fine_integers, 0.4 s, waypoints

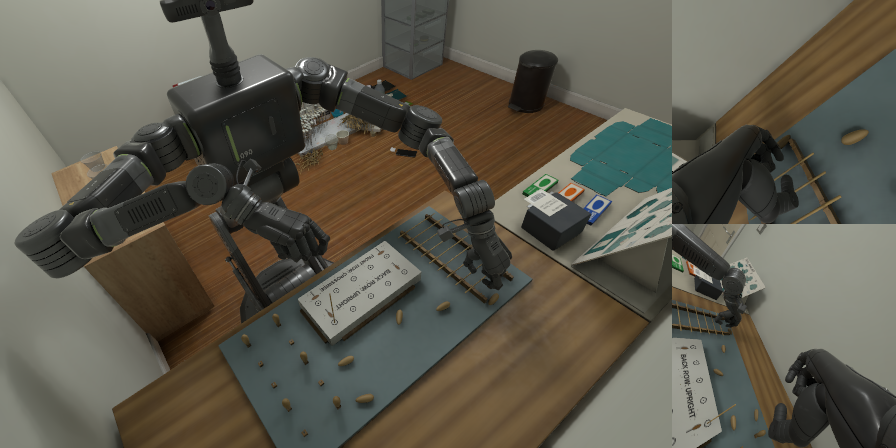R 490 -120 297, 33 5 -94, 74 61 29, 19, tips 16 23 106, 17 70 107, 6 44 74, -10 40 66, -21 39 59. L 636 253 47, -18 0 -98, -98 1 18, 11, tips 18 -28 106, 17 -66 107, 6 -44 74, -10 -40 66, -22 -39 60. Base. Camera 929 -308 878, -59 35 -72, 60 80 -10
48964,-11977,29725,12463,25631,2792,1879,1645,2307,10605,1697,7012,10742,618,4359,7436,-1010,4005,6573,-2116,3945,5931,63566,25259,4673,21198,-21390,-1901,1136,1778,-2834,10611,1742,-6572,10749,582,-4368,7409,-1009,-3988,6615,-2176,-3899,5966,0,0,0

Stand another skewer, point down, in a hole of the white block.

48999,-12042,29660,12465,25632,2794,1952,1646,2259,10588,1622,7021,10740,617,4360,7427,-1058,3986,6646,-2088,3946,5928,63682,25114,4664,21122,-21359,-1778,1179,1741,-2828,10597,1728,-6561,10739,670,-4385,7358,-1011,-3991,6630,-2097,-3927,5894,-23,10,2
